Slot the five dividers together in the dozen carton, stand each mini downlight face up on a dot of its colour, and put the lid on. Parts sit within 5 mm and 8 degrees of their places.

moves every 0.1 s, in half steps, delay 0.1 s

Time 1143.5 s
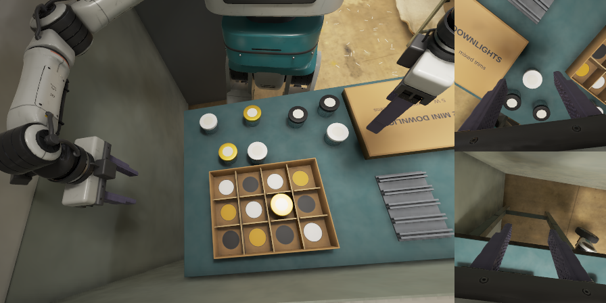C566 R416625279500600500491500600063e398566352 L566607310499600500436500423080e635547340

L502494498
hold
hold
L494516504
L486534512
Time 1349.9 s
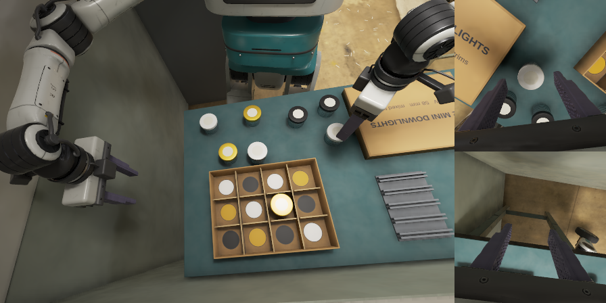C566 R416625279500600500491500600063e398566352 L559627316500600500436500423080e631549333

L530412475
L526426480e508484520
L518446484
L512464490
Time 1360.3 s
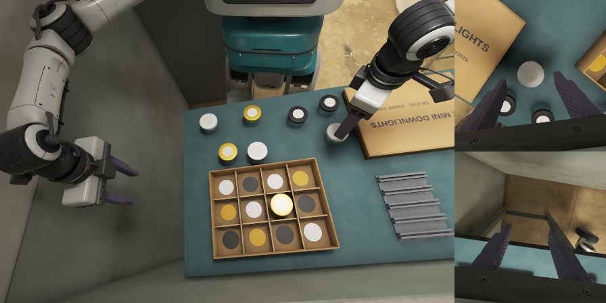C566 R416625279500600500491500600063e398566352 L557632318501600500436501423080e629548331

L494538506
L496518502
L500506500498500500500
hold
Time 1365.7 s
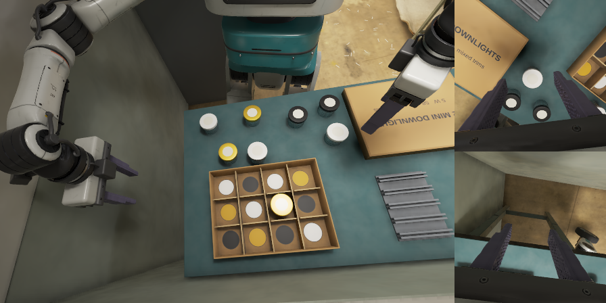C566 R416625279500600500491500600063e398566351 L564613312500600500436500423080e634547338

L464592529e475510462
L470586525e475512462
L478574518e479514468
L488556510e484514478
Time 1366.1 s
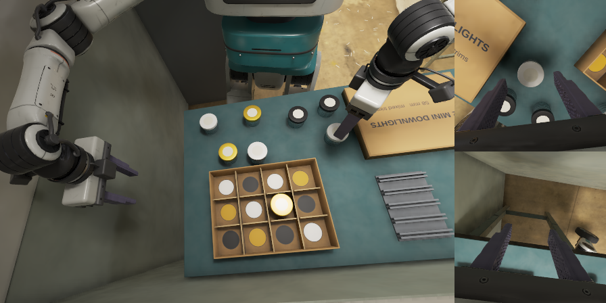C566 R416625279500600500491500600063e398566352 L557632318501600501436501423080e628548331

L494538506
L498520502
hold
hold
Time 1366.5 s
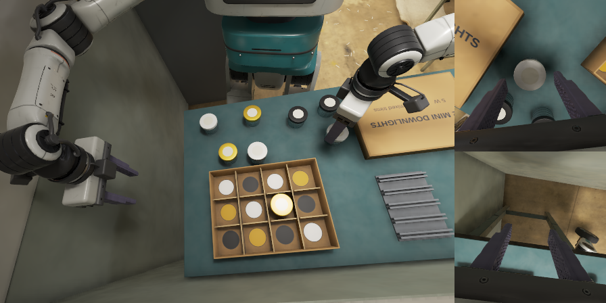C566 R416625279500600500491500600063e398566351 L555641320500600500436500423080e626550327

hold
L506484496
L512466490
L518446484
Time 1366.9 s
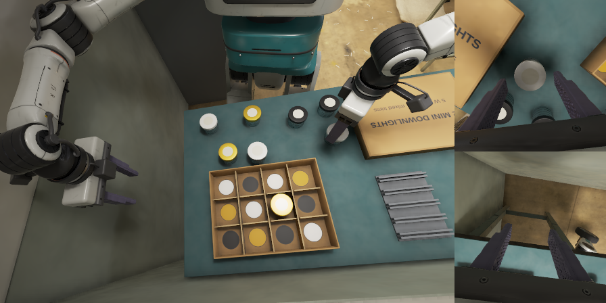C566 R416625279500600500491500600063e398566352 L556638319500600500436500423080e627550328

L524430480
L528414476
L532406473e521484536
L530412475e515480530
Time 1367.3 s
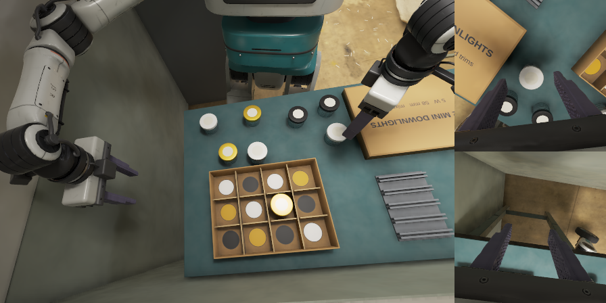C566 R416625279500600500491500600063e398566352 L561622315500600500436500423080e632549335

L526426480
L518446486
L512464490
L506482494
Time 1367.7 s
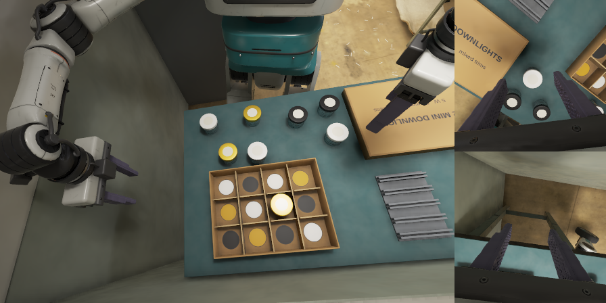C566 R416625279500600500491500600063e398566352 L566607311500600500436500423080e635546340

hold
L500500500
hold
L500502500
L494516504
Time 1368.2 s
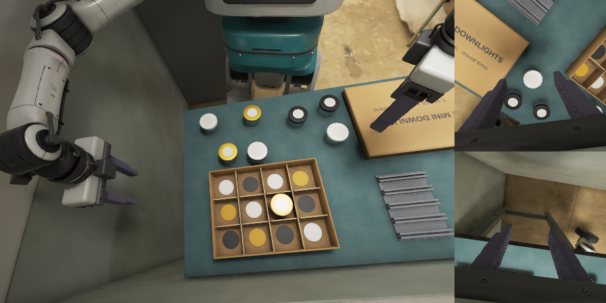C566 R416625279500600500491500600063e398566351 L566606310500600500436500423080e635546340

L486532512
L478552518
L470570525
L466584529
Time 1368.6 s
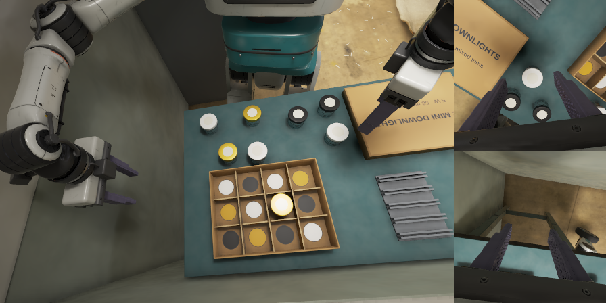C566 R416625279500600500491500600063e398566351 L563615313500600500436500423080e634546338

L466592529e473504464
L470586523
L478574518
L488556510
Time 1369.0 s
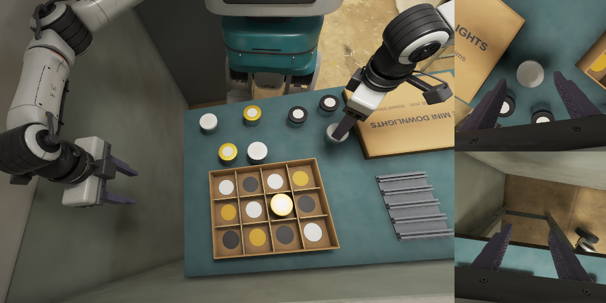C566 R416625279500600500491500600063e398566351 L556634319501600500436501423080e628548331

L496538504
L498520502
hold
hold
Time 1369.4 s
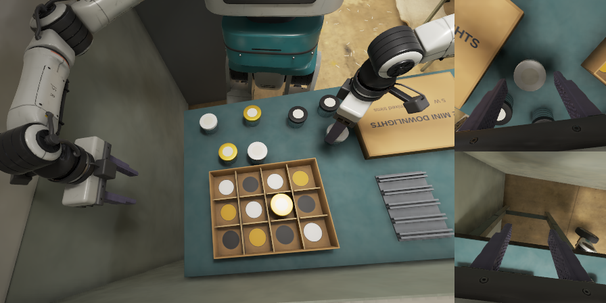C566 R416625279500600500491500600063e398566351 L555641320500600500436500423080e626551327

hold
L506484496
L512466490
L518446484
L524430480e525484536
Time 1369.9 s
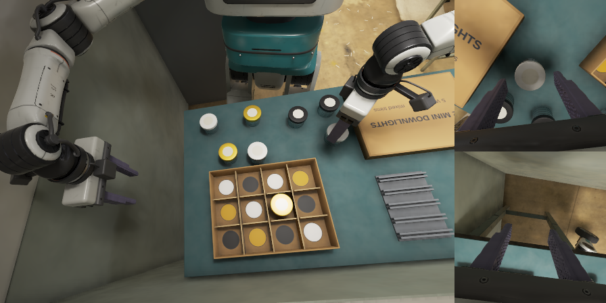C566 R416625279500600500491500600063e398566352 L556637319500600500436500423080e628550329

L528414476e525484538
L532406473e523486536
L530412475e516488528
L526426480e508490518
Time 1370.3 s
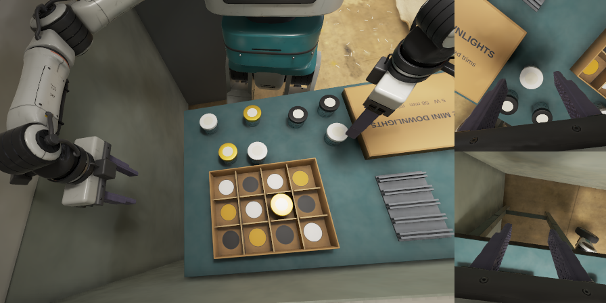C566 R416625279500600500491500600063e398566352 L562619314499600500436500423080e634547337

L518446486500500498500e504488512
L512464490
L506482494
hold
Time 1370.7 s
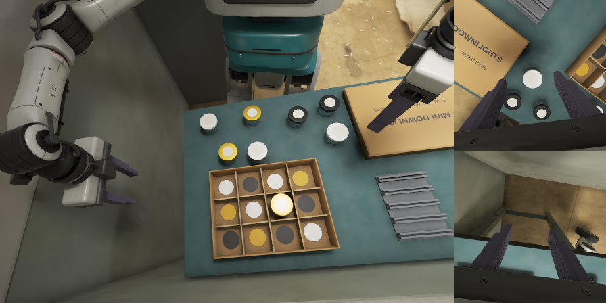C566 R416625279500600500491500600063e398566352 L566606311500600500436500423080e635545341

hold
hold
L494514506
L488532512
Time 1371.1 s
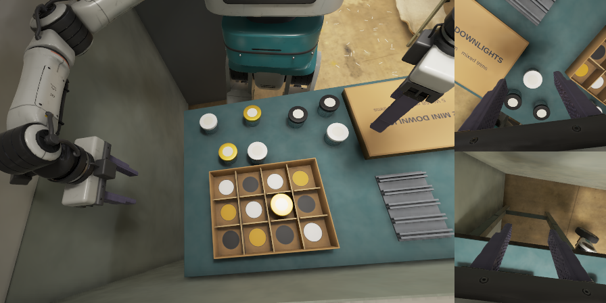C566 R416625279500600500491500600063e398566352 L566606310500600500436500423080e635545340

L478554518
L470572523
L466586527
L464590529e477506464
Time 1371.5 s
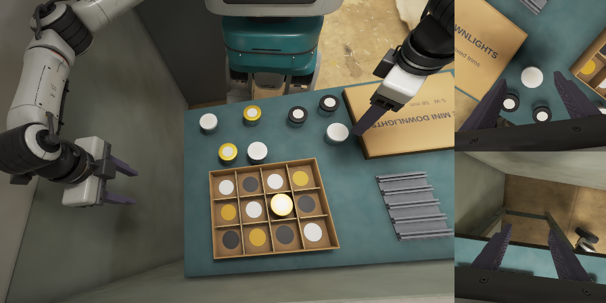C566 R416625279500600500491500600063e398566351 L561619315501600500436500423080e633546337

L472586524e477506466
L480574518
L488556510
L494538506
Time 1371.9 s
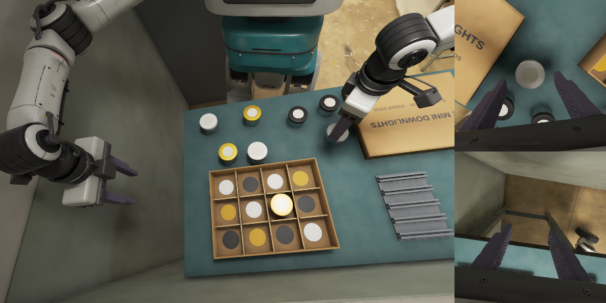C566 R416625279500600500491500600063e398566351 L555637319501600500436501423080e627548329

L498520502
Le504512500
hold
hold
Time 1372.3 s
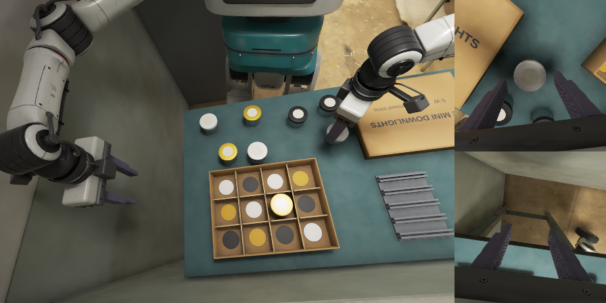C566 R416625279500600500491500600063e398566351 L555641320500600500436500423080e626551327

L504484496
L510466490
L518446484
L524430480
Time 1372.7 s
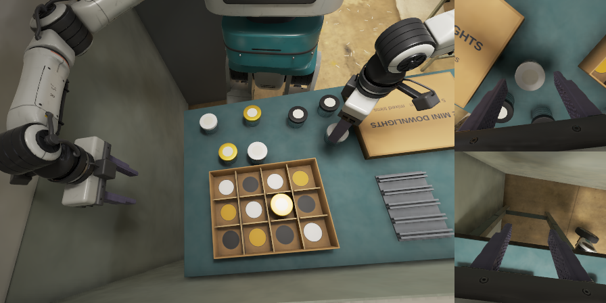C566 R416625279500600500491500600063e398566352 L556636318500600500436500423080e628551329

L530414475
L532406475e525484538
L530412477e517482530
L526426480
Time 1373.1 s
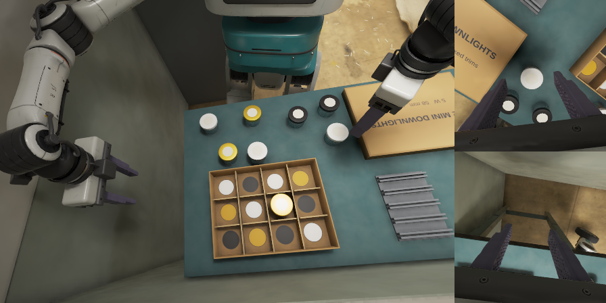C566 R416625279500600500491500600063e398566352 L563617313499600500436499423080e634549337

L518446484
L512464488
L506482494
L502494498
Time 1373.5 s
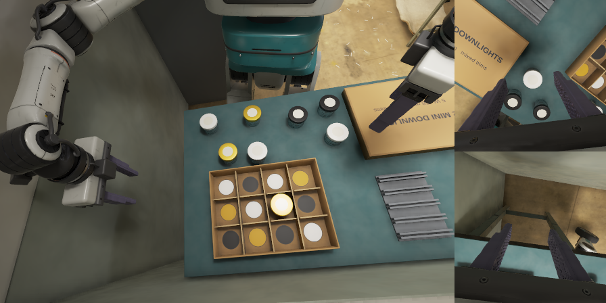C566 R416625279500600500491500600063e398566352 L566606310500600500436500423080e635547340

hold
hold
L494516506
L486534512
L478554518
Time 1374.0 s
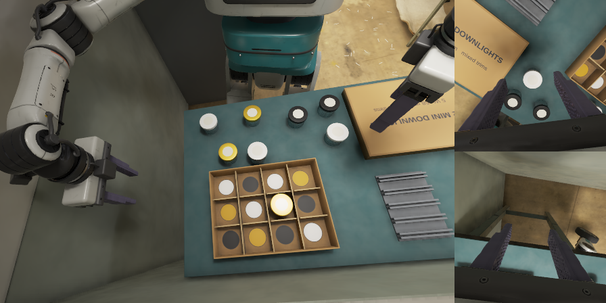C566 R416625279500600500491500600063e398566351 L566607311500600500436500423080e635547340

L470570525
L466584529e486504474
L464592529e479504466
L470586525e475508464
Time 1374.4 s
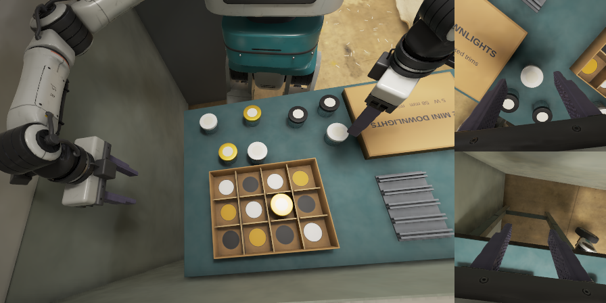C566 R416625279500600500491500600063e398566351 L560622316501600500436501423080e632548335

L478574518
L488556510
L494538504
L498520500498500502500
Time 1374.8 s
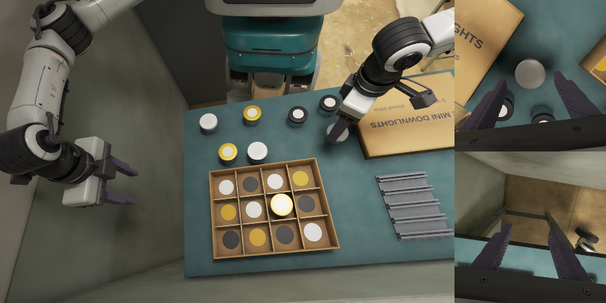C566 R416625279500600500491500600063e398566351 L555638320501600500436501423080e627550328

L500506500
hold
hold
hold
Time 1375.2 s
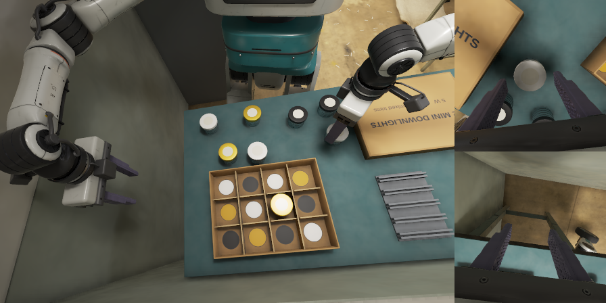C566 R416625279500600500491500600063e398566351 L555641320500600499436499423080e627551327

hold
L506484496
L512468490
L518448486
L522430482
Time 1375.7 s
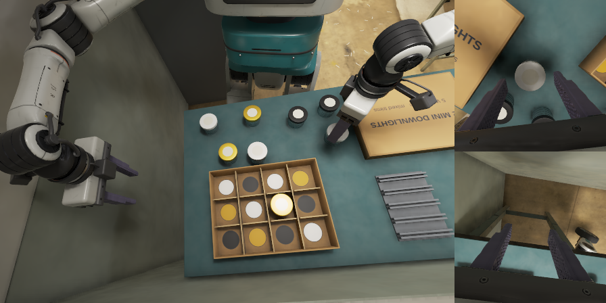C566 R416625279500600500491500600063e398566352 L556637319500600499436499423080e628551329

L528414478e523482538
L532406473
L530412475
L526424480
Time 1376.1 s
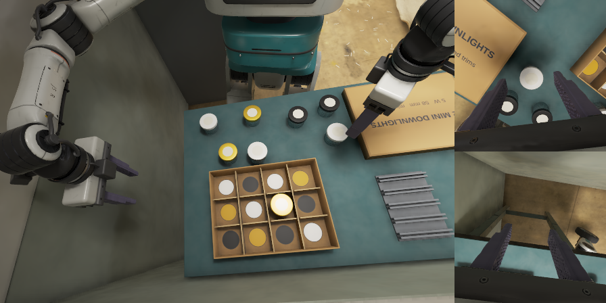C566 R416625279500600500491500600063e398566352 L562619314499600499436499423080e634548338

L520444484
L512464490
L506482496
hold
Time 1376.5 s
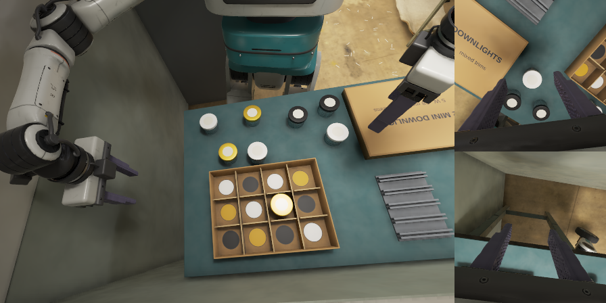C566 R416625279500600500491500600063e398566352 L566606310499600499436499423080e635547340

hold
hold
L494516504
L486534510
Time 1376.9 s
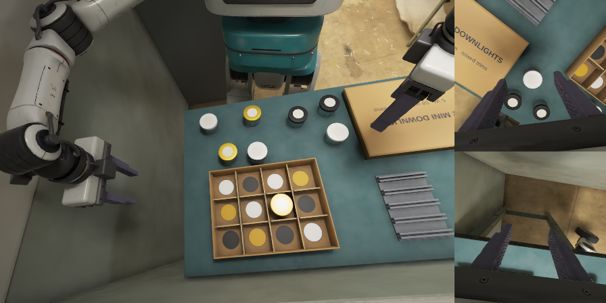C566 R416625279500600500491500600063e398566351 L566606310500600499436499423080e635547340

L476554518e490498486
L470570525e486498480
L466584529e482504472
L466592529
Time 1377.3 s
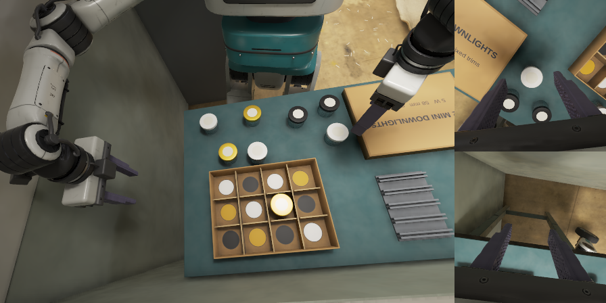C566 R416625279500600500491500600063e398566351 L561619315500600499436500423080e633547337

L470586525
L478574518
L488556510
L494540504
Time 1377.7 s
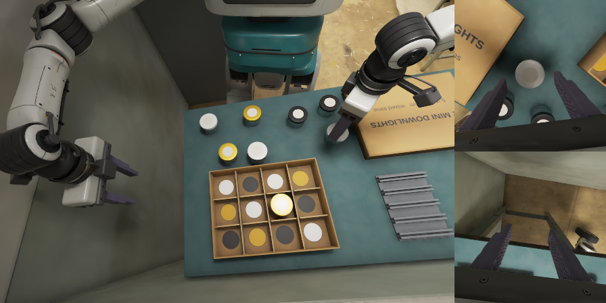C566 R416625279500600500491500600063e398566351 L555637320500600500436500423080e628550329

L498520502
hold
hold
L500500498502500500500
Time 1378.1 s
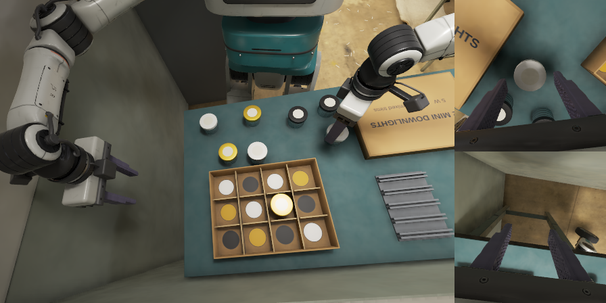C566 R416625279500600500491500600063e398566351 L555641320500600499436500423080e627552327

hold
L500500500500500500500
hold
L500496500
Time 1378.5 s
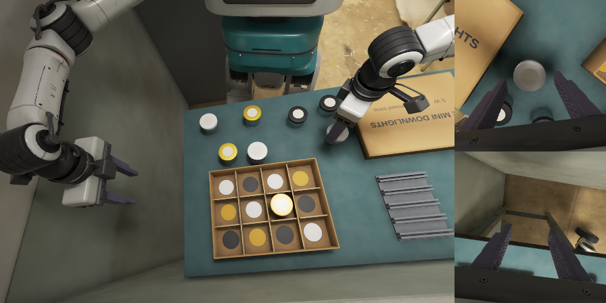C566 R416625279500600500491500600063e398566351 L555641320500600500436500423080e626552327

L504484496
L510468490e512486518
L518448484e520484528
L524430482e525486536
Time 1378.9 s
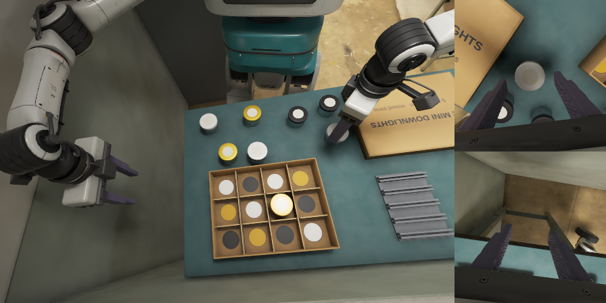C566 R416625279500600500491500600063e398566351 L556636318500600500436500423080e628550329

L530414477
L532406473
L530412475
L526426480
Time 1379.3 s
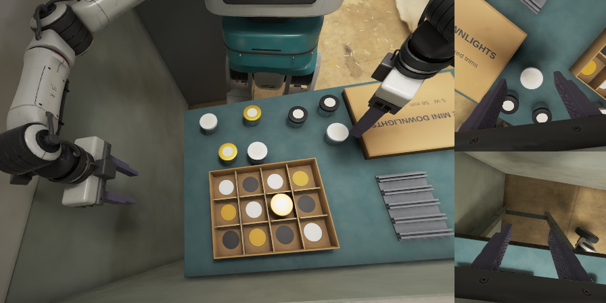C566 R416625279500600500491500600063e398566351 L563617313499600500436499423080e634548338

L518444484
L512464490
L506482494
hold
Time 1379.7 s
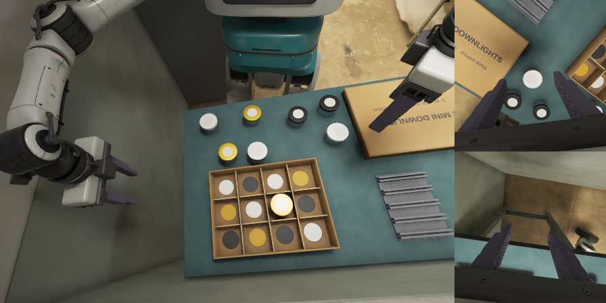C566 R416625279500600500491500600063e398566351 L566606310500600500436500423080e635547340

hold
hold
L494516506e498494500
L486534512
L478552518
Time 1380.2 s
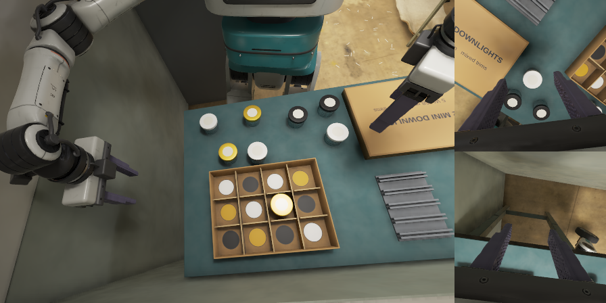C566 R416625279500600500491500600063e398566351 L566607311500600500436500423080e635546340

L470570525
L466584529
L466592529
L472586524e473508464
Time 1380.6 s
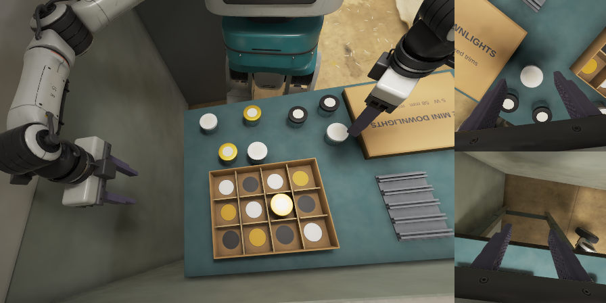C566 R416625279500600500491500600063e398566351 L560622316500600500436500423080e632547335

L478574518e475506468
L486556510
L494538506
L500520502
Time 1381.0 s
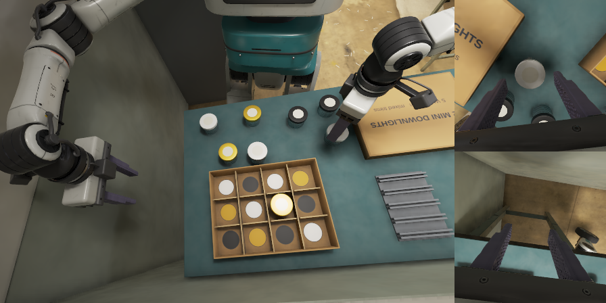C566 R416625279500600500491500600063e398566351 L555638320500600500436500423080e626549328

hold
hold
hold
L504484496
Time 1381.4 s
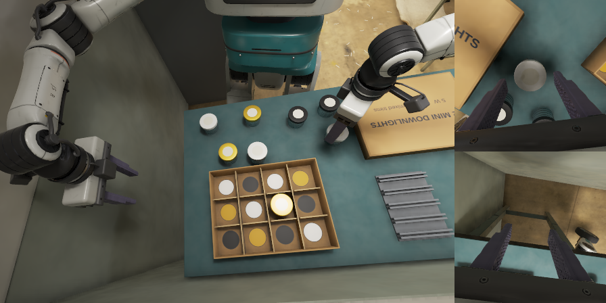C566 R416625279500600500491500600063e398566352 L555641320500600500436500423080e626551327

L510466490
L518446484
L524430480
L528414476
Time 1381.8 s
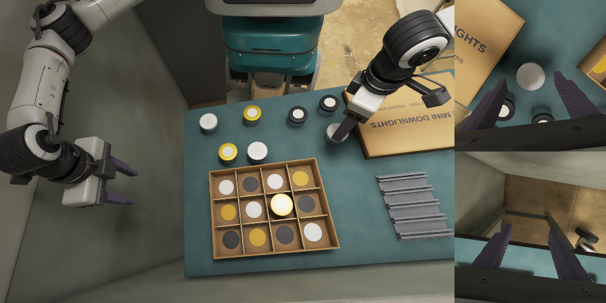C566 R416625279500600500491500600063e398566352 L558632317500600500436500423080e629550331

L532406473e521484536
L530412475e512482528
L526426480
L520446486
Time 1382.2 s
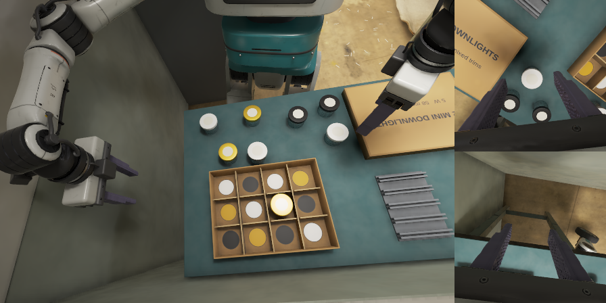C566 R416625279500600500491500600063e398566352 L564613312499600500436499423080e634547339

L512464490
L506482494
L502494498
hold
